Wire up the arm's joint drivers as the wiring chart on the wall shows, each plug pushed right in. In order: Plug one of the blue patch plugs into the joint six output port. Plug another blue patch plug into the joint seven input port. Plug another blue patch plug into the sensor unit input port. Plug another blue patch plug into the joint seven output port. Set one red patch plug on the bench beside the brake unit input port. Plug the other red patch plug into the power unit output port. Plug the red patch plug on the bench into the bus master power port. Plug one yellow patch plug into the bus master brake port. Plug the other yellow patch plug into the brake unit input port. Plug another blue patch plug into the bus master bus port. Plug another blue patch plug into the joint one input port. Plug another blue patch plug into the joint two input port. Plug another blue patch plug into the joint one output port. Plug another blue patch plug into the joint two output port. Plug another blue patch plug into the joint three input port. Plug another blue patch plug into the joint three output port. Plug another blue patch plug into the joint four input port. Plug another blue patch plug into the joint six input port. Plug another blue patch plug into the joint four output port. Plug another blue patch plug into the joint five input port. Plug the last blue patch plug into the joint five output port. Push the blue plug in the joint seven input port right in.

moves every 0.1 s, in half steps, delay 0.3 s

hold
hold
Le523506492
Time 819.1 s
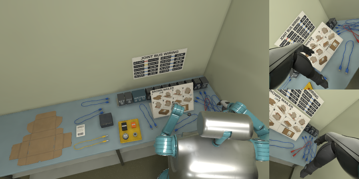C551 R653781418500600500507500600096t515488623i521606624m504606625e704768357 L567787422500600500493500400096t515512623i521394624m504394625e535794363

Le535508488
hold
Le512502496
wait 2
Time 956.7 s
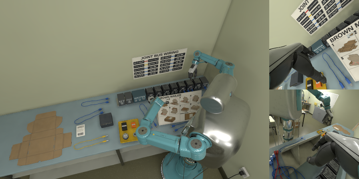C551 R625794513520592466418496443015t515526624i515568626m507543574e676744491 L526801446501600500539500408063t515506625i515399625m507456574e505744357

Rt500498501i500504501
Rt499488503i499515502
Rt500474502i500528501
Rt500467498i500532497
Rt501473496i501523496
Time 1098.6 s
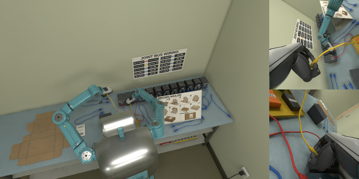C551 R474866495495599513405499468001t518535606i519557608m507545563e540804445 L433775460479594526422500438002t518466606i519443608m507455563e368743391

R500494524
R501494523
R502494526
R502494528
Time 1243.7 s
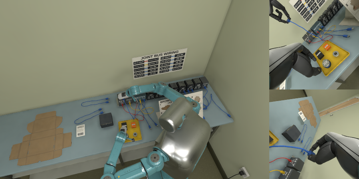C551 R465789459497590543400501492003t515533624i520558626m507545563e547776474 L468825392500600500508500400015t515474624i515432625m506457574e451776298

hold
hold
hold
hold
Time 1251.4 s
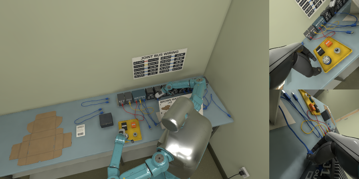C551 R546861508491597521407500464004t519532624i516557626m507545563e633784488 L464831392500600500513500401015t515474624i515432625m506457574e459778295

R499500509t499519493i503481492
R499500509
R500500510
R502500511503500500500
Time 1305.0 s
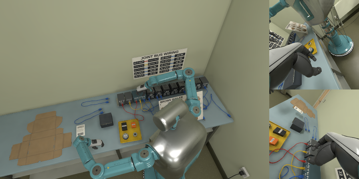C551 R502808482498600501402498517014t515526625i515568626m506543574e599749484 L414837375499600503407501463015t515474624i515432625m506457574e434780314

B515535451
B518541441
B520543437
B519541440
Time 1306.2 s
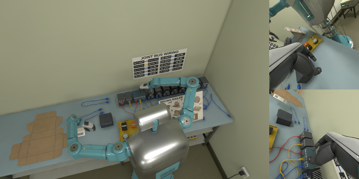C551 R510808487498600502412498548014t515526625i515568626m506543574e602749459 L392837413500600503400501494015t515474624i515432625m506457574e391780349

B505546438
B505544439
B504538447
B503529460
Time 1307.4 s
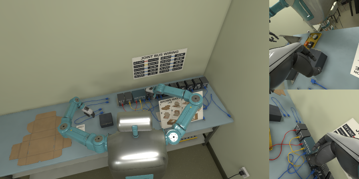C551 R522808476499600502435497576014t515526625i515568626m506543574e598749417 L386837448501600503405500530015t515474624i515432625m506457574e362780388

B492539446
B494530458
B496517474
B498507489
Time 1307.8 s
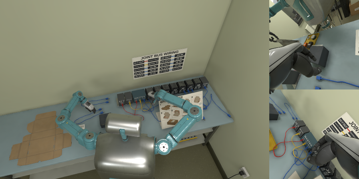C551 R526808463499600503450497586014t515526625i515568626m506543574e590749391 L387837461502600503412500547015t515474624i515432625m506457574e353780407

B495507488
B489516472
B483528455
B478537443
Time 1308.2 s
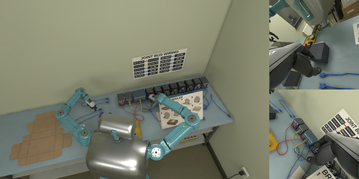C551 R527808457500600503458497591014t515526625i515568626m506543574e585749380 L388837467502600503416500555015t515474624i515432625m506457574e350780416

B476541438
B477540438
B480535445
B485527458
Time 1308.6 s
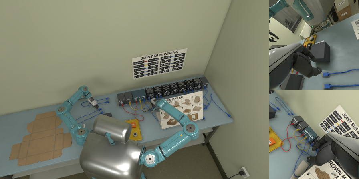C551 R529808444500600503469497595014t515526625i515568626m506543574e577749360 L393837471502600503424500565015t515474624i515432625m506457574e348780426

B491516475
L503500502 B497505491
hold
hold
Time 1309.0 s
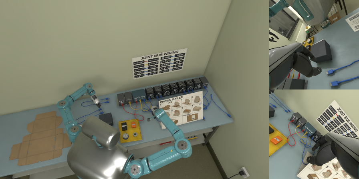C551 R528807427501600503486497599014t515526625i515568626m506543574e561749336 L398837476503600502436500577015t515474624i515432625m506457574e347780439

hold
hold
hold
hold
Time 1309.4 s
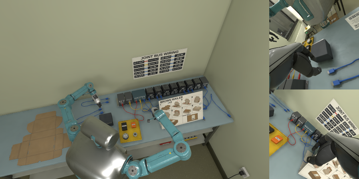C551 R529808425500600503487497599014t515526625i515568626m506543574e559749334 L400837477503600502437500578015t515474624i515432625m506457574e347780440

R497502500500504500500 L495510507503504495500
R492504501500510500500 L490524515507508490500
R486506502498520499500 L484542526512514484500
R480510503497528500500 L480556535516520477500
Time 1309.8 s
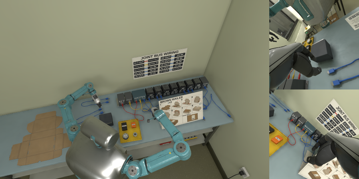C551 R528808425501600503487498599014t515526625i515568626m506543574e559749334 L399837477503600502437500578015t515474624i515432625m506457574e347780440

R478512504497530500500 L476562537517520476500
R478512504497530500500 L477558535516518477500
R483508503500524500500 L484544526512514484500
R489506502500516500500 L492528514507510490500
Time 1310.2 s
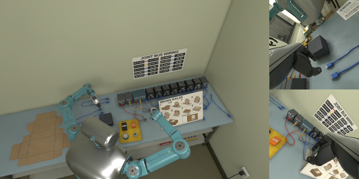C551 R526809426501600501501499600014t515526625i515568626m506543574e558748337 L396845483515598509445501584015t515474624i515432625m506457574e348783440

R496504499500508500500 L497512505
hold
hold
R500500500 L500500500
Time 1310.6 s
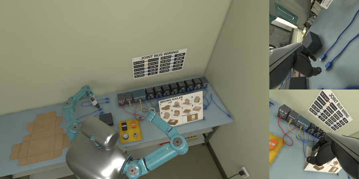C551 R522811426501600500518499598014t515526625i515568626m506543574e556746342 L394855488529595515454500589015t515474624i515432625m506457574e352789441

L500502500
L500508500
L501518498
L502532497500502500500
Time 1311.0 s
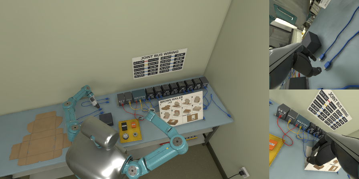C551 R522811426501600500520499598014t515526625i515568626m506543574e556746342 L393855488529594515455500589015t515474624i515432625m506457574e352789441

L502544497
L500544497501502498500
L500536497
L498528499500502500500
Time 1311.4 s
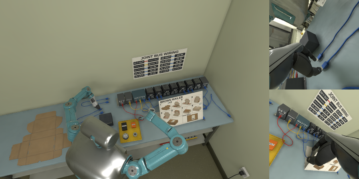C551 R522811426501600500519499598014t515526625i515568626m506543574e556746342 L394860488530594515456500590015t515474624i515432625m506457574e353791441

L500522500
L500518500
L500512500
hold
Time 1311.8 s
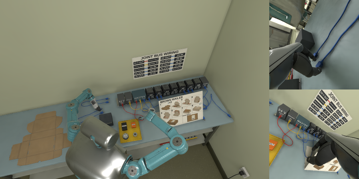C551 R522811426501600500519499598014t515526625i515568626m506543574e556746342 L394868488530594515457500590015t515474624i515432625m506457574e357795442

hold
hold
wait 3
L503498500
hold
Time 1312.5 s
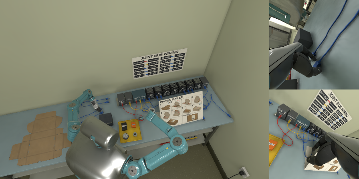C551 R522811426501600500519499598014t515526625i515568626m506543574e556746342 L393870488530594515457500590015t515474624i515432625m506457574e359796442

L500500500
hold
Lt500499500i500502500
Lt500496500i500504500
hold
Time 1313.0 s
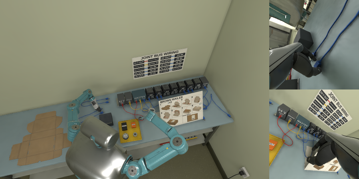C551 R522811426501600500519499598014t515526625i515568626m506543574e556746342 L394869488530594515457500590015t515474624i515432625m506457574e358796442

Li500504500
Lt500497500i500504500
Lt500497500i500504500
Li500504500
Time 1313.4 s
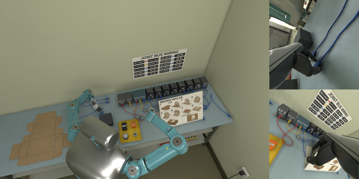C551 R522811426501600500519499598014t515526625i515568626m506543574e556746342 L394870488530594515457500590010t516471624i516435625m506457574e358796442

Lt499497500i500504500
Lt499499500i500503500
Lt500495499i501506498m500500499
Lt501488496i502512495m500500497
Lt502483494i503516493
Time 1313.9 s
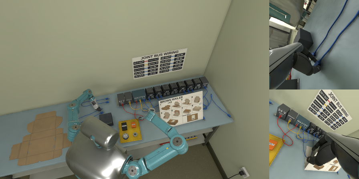C551 R522811426501600500519499598014t515526625i515568626m506543574e556746342 L394870488530594515457500590005t516469624i516440626m506456574e358796442

L500498500t502483494m500500497
L500494500t502483494i503516494m500500497
L500486500500498500500m500500497
R497504505 L503476502500496500500m500500497e487482501
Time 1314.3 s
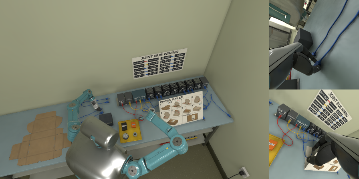C551 R522811426501600500519499598014t515526625i515568626m506543574e556746342 L394870488530594515457500590003t515467624i516442625m506456572e358796442

R495510511 L509468504500492500500e483478503
R489524526e486504534 L520462509500482500500t502484495m500500497
R480540542 L533460516498472499500
R470554560500500500500 L549460525498460499500
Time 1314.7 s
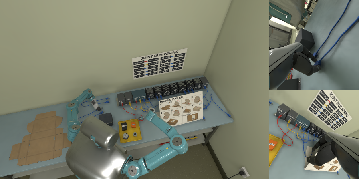C551 R522811426501600500519499598014t515526625i515568626m506543574e556746342 L394867488530594515455500590003t515467623i517441625m506456569e357794442

R465566571 L556464528500452500500m500500497
R466564572 L556468528501452498500
R471556562 L549472525501458498500
R478540545e468526546 L536480518500470500500m500499498
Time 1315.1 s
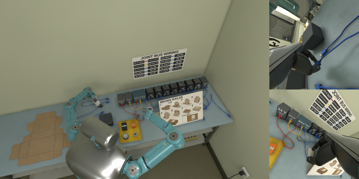C551 R518819435501600500520500598014t515526625i515568626m506543574e551750353 L401858491526594520438500579003t515467624i517442625m506456566e353790441

R486526530 L524486512500480500500
R494512515 L512494504
hold
L500500500501500498500
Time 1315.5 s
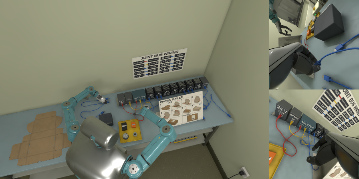C551 R511831448501600499520500598014t515526625i515568626m506543574e543757366 L411853497519594527418500557003t515467624i517442625m506456563e351788441

hold
hold
hold
Lt503483494i502516494
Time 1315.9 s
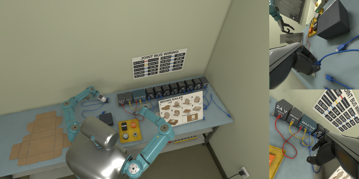C551 R511833450501600500520500598014t515526625i515568626m506543574e542759368 L412852498518594528415500553003t515467624i517442625m506455562e351788441

hold
L498502499
hold
hold
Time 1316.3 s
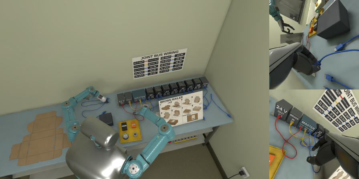C551 R511833450501600500520500598014t515526625i515568626m506543574e542759368 L412852498518594529415500553003t515467624i517441625m506455562e351788441

hold
hold
hold
hold
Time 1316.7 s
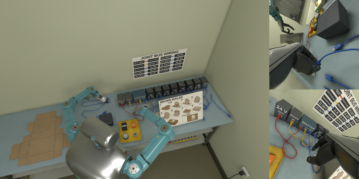C551 R511833450501600500520500598014t515526625i515568626m506543574e542759368 L412852497518594529415500553003t516467624i516441625m506455562e351788441

hold
B499501506
B498505518
B495509533
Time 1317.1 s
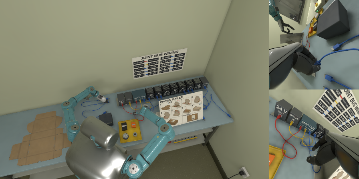C551 R511833450501600500520500598014t515526625i515568626m506543574e542759368 L412852497518594529415500553003t516467624i516441625m506455562e351788441

R494500501 L496502502 B492513547
B491517558
B490519564
B489519567
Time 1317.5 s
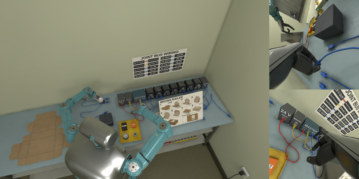C551 R502833454501600500514500599014t515526625i515568626m506543574e538759374 L401852496516594530413500549003t516467624i516441625m506455562e343788436

B489518567
B490517562
B491514552
B493511540
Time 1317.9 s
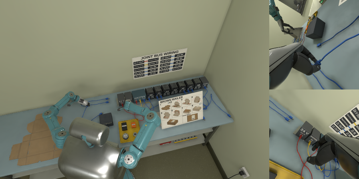C551 R468833466501600500495500600014t515526625i515568626m506543574e519759394 L361852488511594532405500531003t516466624i516441625m506455562e315788417

L503498500499500502500 B496507527
B499503512
hold
hold
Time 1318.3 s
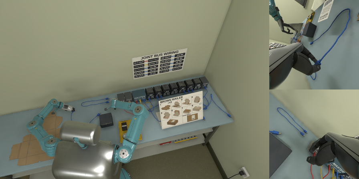C551 R438833469501600500478500598014t515526625i515568626m506543574e500759407 L329852473505594534401500515003t516466624i516441625m506455562e296788397

hold
hold
hold
hold
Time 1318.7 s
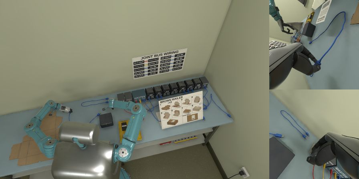C551 R435833470501600501476500597014t515526625i515568626m506543574e498759409 L325852471504594533401500512003t516466624i516441625m506455562e294788394

hold
hold
R487502501501496498500
R473508500502492494500
R453514501503488490500
